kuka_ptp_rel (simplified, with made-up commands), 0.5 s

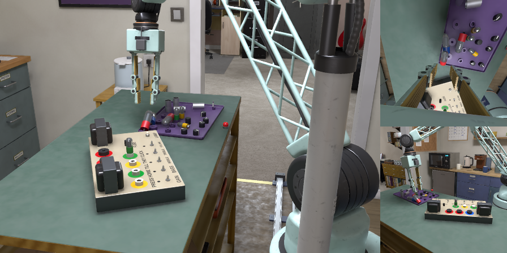R joints 20 37 81 7 70 41, 815 -248 134, -8 16 -98, -90 -44 0, 45. Torso joints 11. Base. Camera -225 803 595, 58 -73 -37, -79 -62 -1

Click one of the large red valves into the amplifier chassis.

PTP_REL {A1 0.24, A2 0.82, A3 0.45, A4 0.11, A5 -1.46, A6 1.19}
